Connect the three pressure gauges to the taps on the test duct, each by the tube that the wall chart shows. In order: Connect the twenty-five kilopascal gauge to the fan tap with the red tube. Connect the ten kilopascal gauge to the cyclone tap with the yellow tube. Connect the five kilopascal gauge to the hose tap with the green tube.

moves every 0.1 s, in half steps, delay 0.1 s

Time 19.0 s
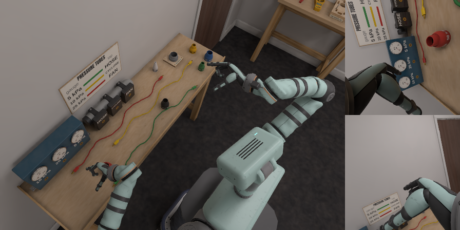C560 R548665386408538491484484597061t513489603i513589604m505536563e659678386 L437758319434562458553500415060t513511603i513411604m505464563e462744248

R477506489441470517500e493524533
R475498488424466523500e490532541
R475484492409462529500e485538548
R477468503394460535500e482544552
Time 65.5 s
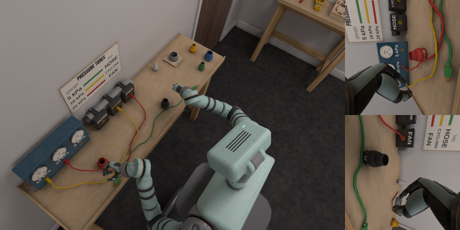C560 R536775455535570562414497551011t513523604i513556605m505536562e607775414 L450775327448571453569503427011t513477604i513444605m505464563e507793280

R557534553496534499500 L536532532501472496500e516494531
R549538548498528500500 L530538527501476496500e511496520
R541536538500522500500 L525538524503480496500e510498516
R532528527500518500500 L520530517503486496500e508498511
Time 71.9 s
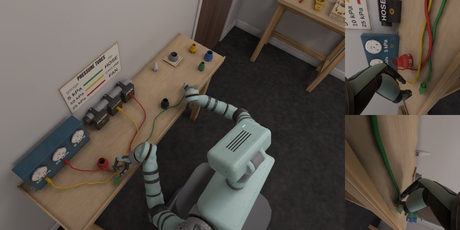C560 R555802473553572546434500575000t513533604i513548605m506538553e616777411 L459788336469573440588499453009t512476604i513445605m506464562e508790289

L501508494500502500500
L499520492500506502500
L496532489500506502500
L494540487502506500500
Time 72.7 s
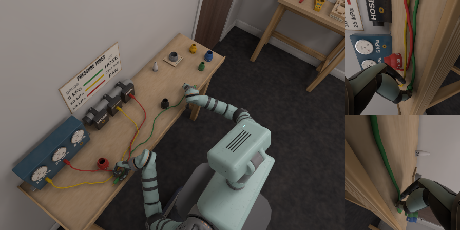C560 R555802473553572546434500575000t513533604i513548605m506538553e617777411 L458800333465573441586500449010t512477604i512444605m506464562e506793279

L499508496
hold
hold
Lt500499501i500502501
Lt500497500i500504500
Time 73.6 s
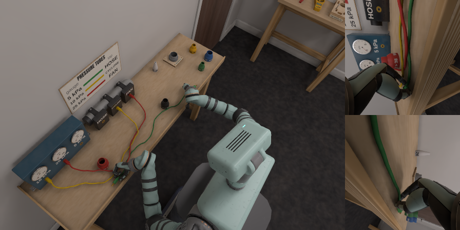C560 R555802473553572546434500575000t513533604i513548605m506538553e616777411 L457802333465573441586500449004t513473604i513448606m506464562e506793278

Lt501494498i502509497m500500499
Lm500500498
Lt501493498i502511497
Lt500492498i501510497m500500497
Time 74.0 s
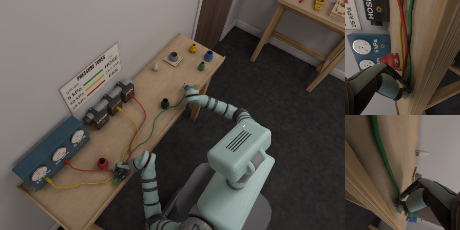C560 R555802473553572546434500575000t513533604i513548605m506538553e616777411 L457802333465573441586500449000t513470604i514452605m506464561e506793278

Lt500491497i501511496
Lt500490497i502512496m500500497
Lt501489496i503513495
R500494498 L501496496t501488496i503514494m500500498
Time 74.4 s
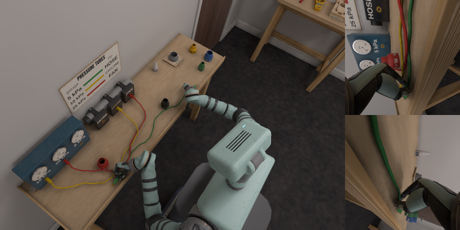C560 R555802473553572546434500575000t513533604i513548605m506538553e616777411 L457802333465573441586500449000t513470604i514453606m506464558e506793278

R500482498500498500500 L502486498500502500500t501486495i502515493m500499498e492496501
R500466498500496500500 L502470498498504500500t501485495i501516493
R501446496502494498500 L500446498498506502500t501484494i502517492m500499498
R499428496504492499500 L500426500497508504500t501489497i502512496m500500498
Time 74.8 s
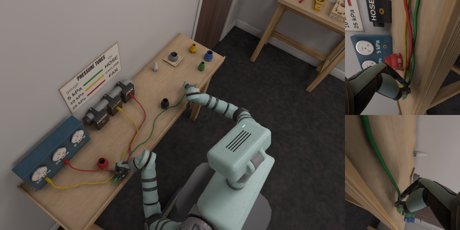C560 R555797473552571547433500574000t513533604i513548605m506538553e617776411 L458797333464573442585500447000t513470604i514454605m506463556e505792279

R495414493505490497500 L501412504495512505500t501490497i502511496m500500498
R491404493505484495500 L500404510493516505500t501488496i502513495
R485402494507480495500 L498404514493520507500t502485494i503516493m500500499e472472538
R480404499509480495500 L491406517493522509500t502483493i503518492e462466535
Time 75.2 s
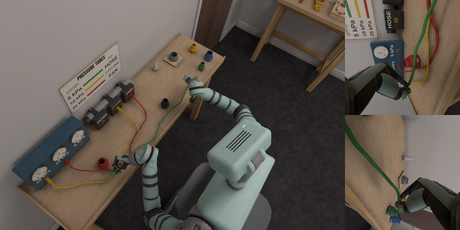C560 R553778472548568555425500566000t513533604i513548605m506538553e616772415 L457778335455569443579501438000t513470604i514454605m506462554e504790286

R475410506509478493500 L478414523491522509500t502481493i504520491e455460532
R468420513509476493500 L466424525491522507500t502479491i504521489e446456524
R467436517509478495500 L464438525493522507500
R469448518507480495500 L466450521495520507500i504521489
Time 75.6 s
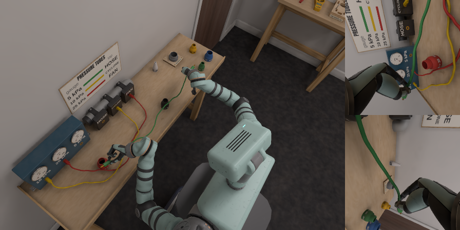C560 R546760475541562567415500553000t513533604i513548605m506538553e613764421 L451760341442563448567500426000t513470604i514455605m506463553e494781293

R478460515505484497500 L474464514495514505500
R485472508504490499500 L482474509497510504500
R493484503 L491484505500506502500
R498492498502498500500
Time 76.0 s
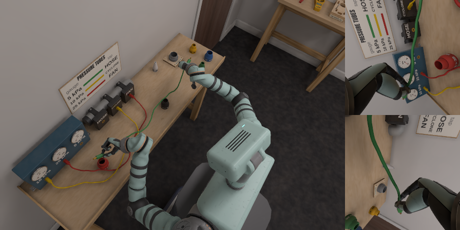C560 R541753479536559572410500544000t513533604i513548605m506538553e611758425 L446753345435559452559500420000t513469604i514455605m506463553e486775294

R501496496 L501498496
hold
hold
hold
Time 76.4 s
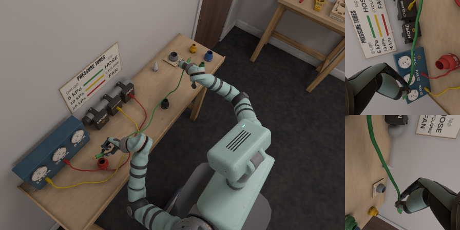C560 R541753479535559573410500543000t513533604i513548605m506538553e611758425 L446753345435559452559500419000t513469604i514455605m506463553e486774293

hold
hold
hold
R489492480500496500500 L492494485500504500500
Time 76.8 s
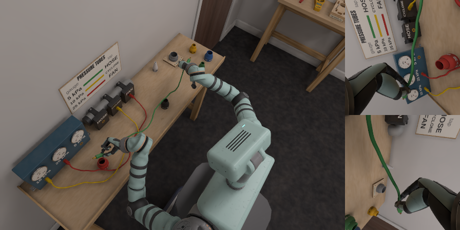C560 R541753479535559573410500543000t513533604i513548605m506538553e611758425 L446753345435559452559500419000t513469604i514455605m506463553e486774293

R478490460498492498500 L482490469498508500500
R464488440498486498500 L476488458498512498500
R456484429498484498500 L473488449500514498500
R451484420498482498500 L472486447500516498500e470496443
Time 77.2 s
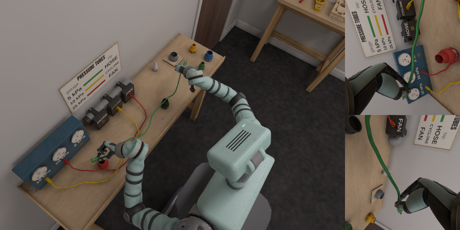C560 R535751469530559575407501536000t513533604i513548605m506538553e608759425 L441752339432559457553499415000t513469604i514455605m506463553e483775288

R450484414498478498500 L473484449498518498500e468492441
R449484411498478500500 L477486454498518498500
R449486411500478498500 L480486457498518498500
R449488409500476498500e445504490 L486486461498520500500
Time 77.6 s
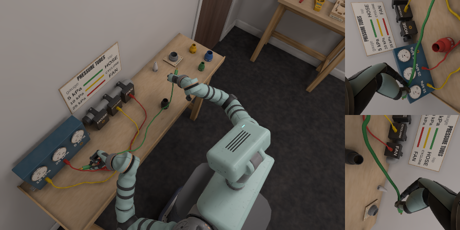C560 R521749449517559579402503519000t513533604i513548605m506538553e594762423 L435749328427560467539497408000t513469604i514455605m506463553e476774273

R449488409498476498500e443502487 L489488468498520500500
R449490411498476498500 L494490475498520500500
R449492411500476500500 L497492479498522500500
R449496411500474500500 L498494486500522500500
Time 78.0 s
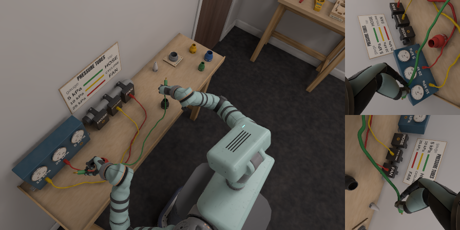C560 R509747429503559581400505501000t513533604i513548605m506538553e581763419 L433747323423559478524496403000t513469604i514455605m506463553e474772262

R448498413500472500500 L501496492500524500500
R446502415498470500500 L502498500500526498500
R445508419498470500500 L503504507500526498500
R442516429496468499500 L502510516500528498500
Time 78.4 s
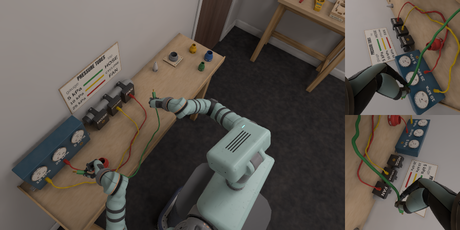C560 R497748413488559580402505482000t513533604i513548605m506538553e573763416 L432747323420560491507495400000t513469604i514455605m506463553e473771256

R438524438494464499500 L496518526501530496500
R436534454494464499500 L489526535499530494500
R436540470492464499500 L486534542499532492500
R435550486488464498500 L480542552501532490500e505510523
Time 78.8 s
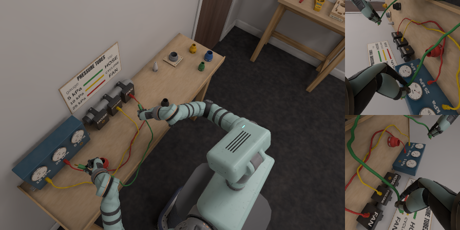C560 R480756399467563571411506454000t513533604i513548605m506538553e567763413 L430754331424564511481495402000t513469604i514455605m506463553e474772254

R434556498486466496500 L477548559500530488500e503508537
R433560504486466496500 L476556565498528486500e497500544
R431562504485468494500 L477562569498526484500e497496550
R430562498485472492500 L484564568496524483500e496494556
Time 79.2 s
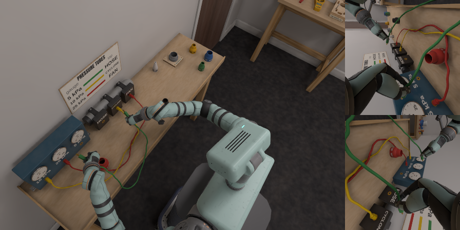C560 R464770398455571554426504433000t513533604i513548605m506538553e565762412 L425767346435572526460498408000t513469604i514455605m506463553e474773263

R428558491485474492500 L490566565494522483500e497492558
R439554489487478494500 L496564556496518485500
R451550489489484494500 L497560546498514490500
R465546491492490497500 L501554533497510493500
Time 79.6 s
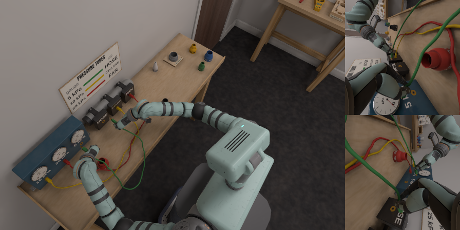C560 R451782396452578540437501422000t513533604i513548605m506538553e557760408 L423781358447579531449500414000t513469604i514455605m506463553e474771271

R479542495496494497500 L501544520497506495500
R490536499 L500536510
R496526501 L501526504
R500512500 L502512502500500500500
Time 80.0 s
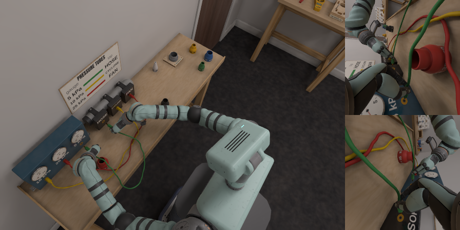C560 R446791395452580536440501420000t513533604i513548605m506538553e552761403 L422791362451581532445500416000t513469604i514455605m506463553e475772276

L502502500
hold
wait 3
R504498501 L504496501
hold
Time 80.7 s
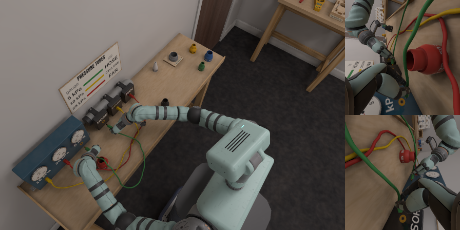C560 R446792395452580537440500420000t513533604i513548605m506538553e552761402 L422792362451581532445500416000t512469604i514455605m506463553e476772277

R504496501 L504496501
hold
R502496500
hold
R500496500500500502500 L502498500505500507500
R498496502501500504500 L500500502508500513500
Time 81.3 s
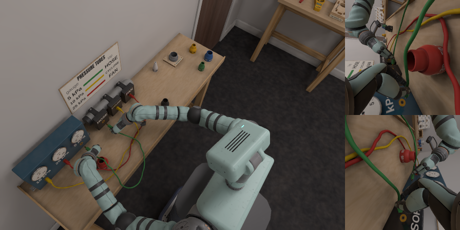C560 R446792395452580537440500420000t513533604i513548605m506538553e552761402 L423792363451581532445500416000t512469604i514455605m506463553e476772277

R497496504503500505500 L499500504510500514500
R497496506 L497500506510498514500
R495496505503500505500 L495500505510498516500
R493496505 L495498505510500516500
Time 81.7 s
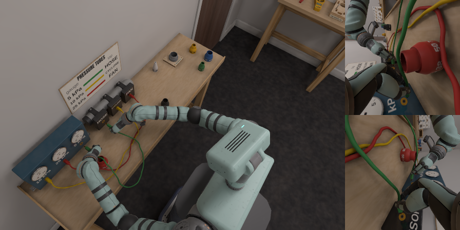C560 R445792396450578538440500420000t513533604i513548605m506538553e552761402 L422792364443573537446501416000t512469604i514455605m506463553e478775275

R493498505502502502500 L495498505507500509500
R493498505 L493498507
R493496505 L493496507
R493496505 L493496505
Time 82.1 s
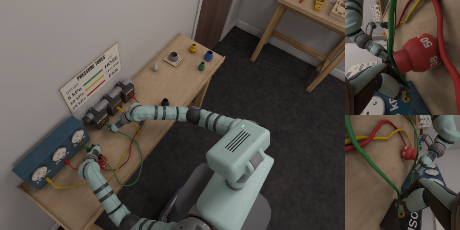C560 R443792398449576539439500420000t513533604i513548605m506538553e550761401 L420793365438567541446501416000t512469604i514455605m506463553e479776276

R493496505 L493496505
R495496505 L491496505
R495498505 L489498506
R493500507 L489500508
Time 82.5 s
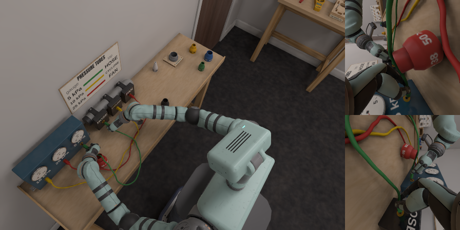C560 R441791398448576539440500420000t513533604i513548605m506538553e549759400 L419792366438567541446501416000t513470604i514455605m506463553e479775277

hold
hold
L494504501
L501502496
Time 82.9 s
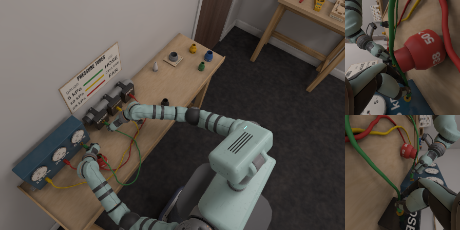C560 R441791399448576539440500420000t513533604i514548605m506538553e548758399 L419792366438568541445501416000t513470604i515455605m506463553e478775278

L509502493
L516498488e513514492
L518496487e511514492
L518496491
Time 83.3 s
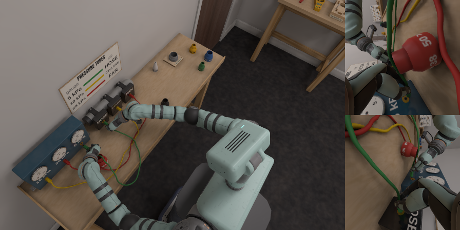C560 R440792399449576539440500420000t514533604i514548605m506538553e548758400 L420793365438568540446501416000t513470604i514455605m506463553e480777276

L511496496
hold
hold
L500498500505500507500
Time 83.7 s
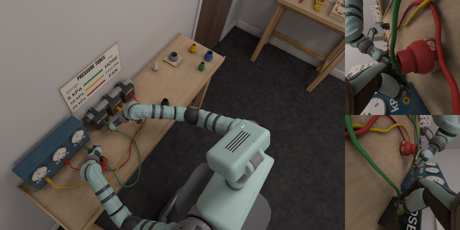C560 R440792399449576539440500420000t514533604i513548605m506538553e548758400 L422793364438567541446501416000t513470604i514455605m506463553e481778274

L498500502510502514500
L495500503511504518500
L495500505510502516500
L495498505507500509500
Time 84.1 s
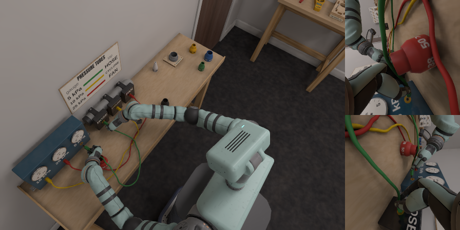C560 R440792399449576539440500420000t514533604i513548605m506538553e548758400 L421793364434560545444501417000t513470604i514455605m506463553e483780273

L495496503
L495496505
L493496505
L493496505
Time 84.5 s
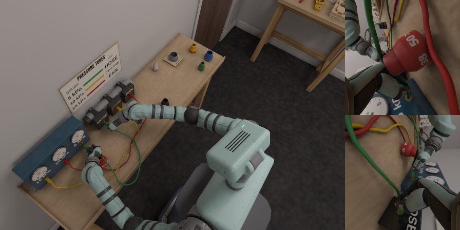C560 R440792399449576539440500420000t514533604i513548605m506538553e548758400 L419793366432556547444502417000t513470604i514455605m506463553e483780274

L495498505
L495498505
L493498505
hold
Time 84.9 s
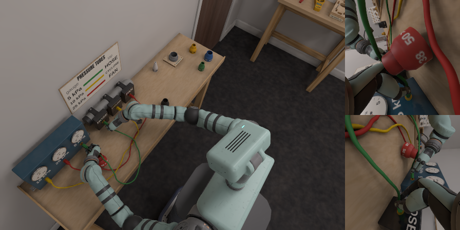C560 R440792399448576539440500420000t514533604i513548605m506538553e548758400 L418793367432556547444501417000t513470604i514455605m506463553e482779275

hold
hold
hold
R499498504 L496496501
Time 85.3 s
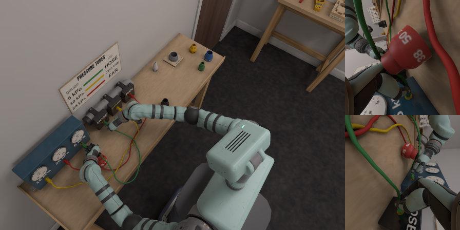C560 R440792399449576539440500420000t514533604i513548605m506538553e548758400 L417793367432556547444501417000t513470604i514455605m506463553e482779276

R495498507 L491498505
R491498509 L489500506
R488500512 L485500508
R485502516500500500500 L480502511
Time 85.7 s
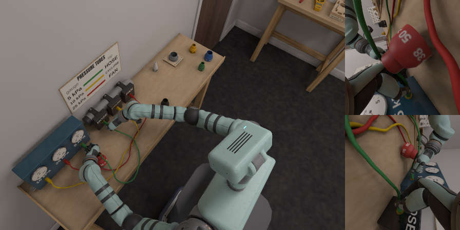C560 R439792400448576539440500420000t515533604i514548605m506538553e546757398 L417793367432556547444501417000t513470604i515455605m506463553e481778277

R485504518 L478502513
R485504520 L476504511
R483506522 L476506513
R483506522
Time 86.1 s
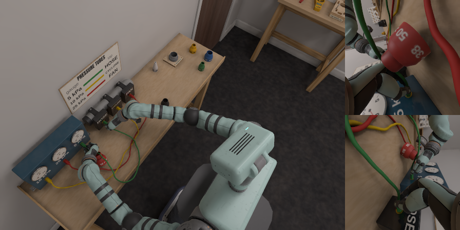C560 R439791400448576538440500420000t515533604i514548605m506538553e544756397 L416792368432556548444502417000t513470604i515455605m506463553e480776279

R483506520 L478504511
hold
hold
R492504511 L485504506
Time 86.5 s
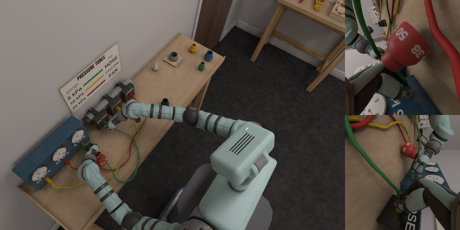C560 R438792401448576538441500420000t515533604i514548605m506538553e544755397 L416792368432556547444501417000t513470604i515455605m506463553e480776279

R497502506 L491502503
R502502500 L498502500
R507500497 L504500499
R507498495 L507498497
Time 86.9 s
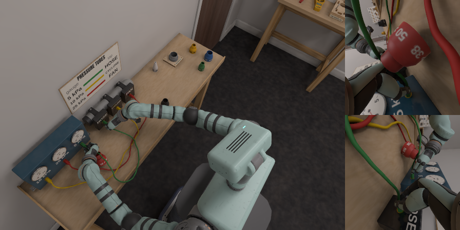C560 R438792401448576539440500420000t515533604i514548605m506538553e545757398 L416793368432556547444502417000t513470604i514455605m506463553e481777278

R507496495 L507498497
hold
L507496497
hold
hold
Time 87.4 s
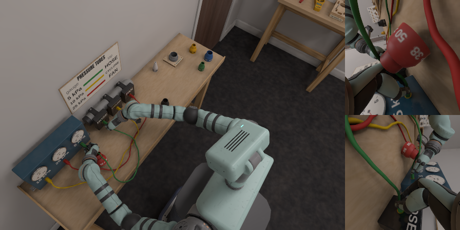C560 R439792400448576539440500420000t513533604i513548605m506538553e547758399 L416793368431556547444501417000t512470604i514455605m506463553e481778277

Rt501518492i503483492m500500501 Lt503481493i503518492
Rt500508497i501493497m500500502 L505496497t502491497i501507497m500500503
R505496497t500495500i499504500m500499505 Lt501503500i499495500m500501504
Rt500490500i497507500m500498507 L504496499t501507500i499490500m499501508
R502494498t500490500i498508500m500499507 Lt501508501i499490500
